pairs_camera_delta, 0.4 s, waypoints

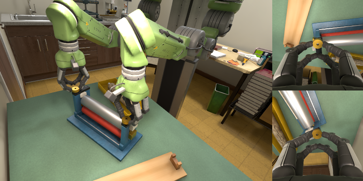R -244 -21 566, -15 79 59, -84 21 -50, 21, tips 18 -19 147, 18 18 146, -18 6 142, -18 -6 142. L -18 80 460, -7 81 59, -74 -44 52, 21, tips 18 18 146, 18 -19 146, -18 -6 142, -18 5 142. Base. Camera 1336, 11 -83 -54

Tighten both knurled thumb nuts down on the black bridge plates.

R: position x=+5 y=+0 z=+3 rotation rx=-1.8 ry=+14.4 rz=+8.9 grip=-16 thumb thumb_x=+0 thumb_y=+19 thumb_z=-8 index index_x=+0 index_y=-22 index_z=-9 middle middle_x=+0 middle_y=-9 middle_z=-4 ring ring_x=+0 ring_y=+9 ring_z=-4 | L: position x=+4 y=+2 z=-2 rotation rx=-1.8 ry=+14.4 rz=+9.1 grip=-16 thumb thumb_x=+0 thumb_y=-18 thumb_z=-8 index index_x=+0 index_y=+25 index_z=-11 middle middle_x=+0 middle_y=+11 middle_z=-6 ring ring_x=+0 ring_y=-11 ring_z=-5 | base forward=+0 left=+0 turn_left=+0.1
